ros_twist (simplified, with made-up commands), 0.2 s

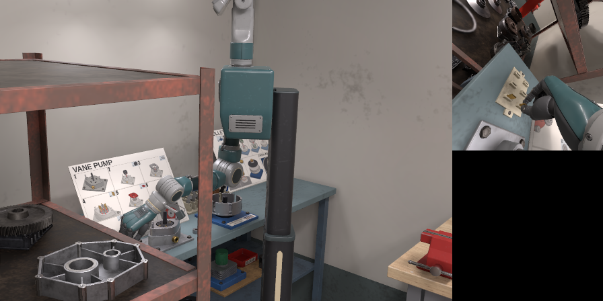R 390 116 33, 30 -20 -93, 70 72 7, 0, tips 15 39 125, 17 55 126, 6 44 74, -10 40 66, -21 39 59. Base. Camera 49 1605 706, 3 -97 -23, -100 -3 3

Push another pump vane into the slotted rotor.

twist: {linear: {x: 0.000, y: 0.000, z: 0.000}, angular: {x: 0.00, y: 0.00, z: 0.00}}
gripper: {position: 0.000}
thumb: {thumb_x: 0.007, thumb_y: 0.049, thumb_z: -0.017}
index: {index_x: 0.005, index_y: -0.030, index_z: -0.015}
middle: {middle_x: 0.003, middle_y: 0.000, middle_z: -0.013}
ring: {ring_x: 0.000, ring_y: 0.000, ring_z: -0.012}
little: {little_x: 0.000, little_y: 0.000, little_z: -0.007}
cmd_vel: {linear: {x: 0.000, y: 0.000}, angular: {z: 0.00}}
